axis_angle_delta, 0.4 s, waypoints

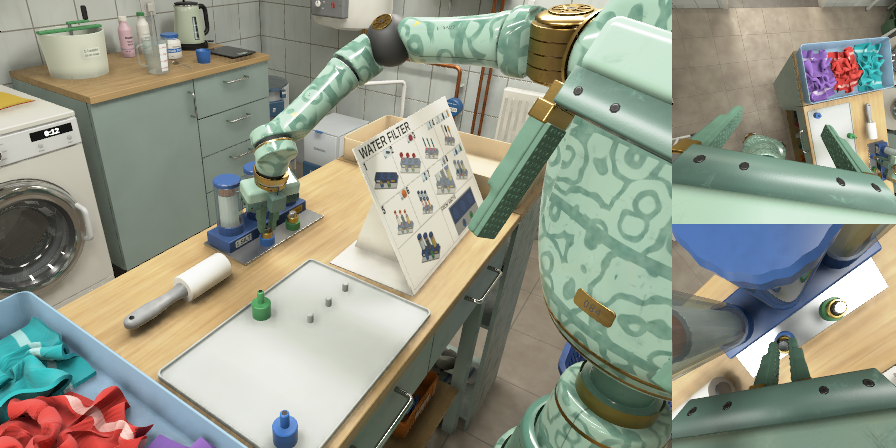R 417 -568 55, 2 -26 -96, -99 -10 0, 14. L 466 177 443, 41 -7 -91, 13 -98 13, 110. Base. Camera 670 315 598, -37 -78 -51, -91 41 3

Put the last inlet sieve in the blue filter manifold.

right position: 0.0 0.0 -0.2; rotation: 0.85 0.23 0.47 0.2; gripper: 2.5
left position: 0.0 -0.1 0.0
base: 0.0 0.0 0.0
